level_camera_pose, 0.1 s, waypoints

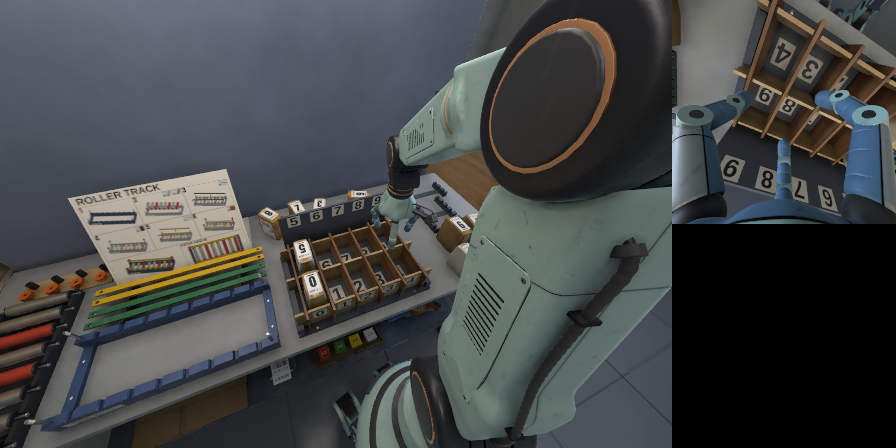R 161 488 417, 6 100 1, -96 6 -28, 79, tips 0 -48 147, 41 24 146, -41 24 146. Base. Head -30 47. Camera 1528, 0 74 68, 100 0 0
R540622354506600501404506472079t500500500i500500500m500500500 B500500500 E500500

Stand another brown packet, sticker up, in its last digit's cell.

R558625361506600501403506475079 B500501500
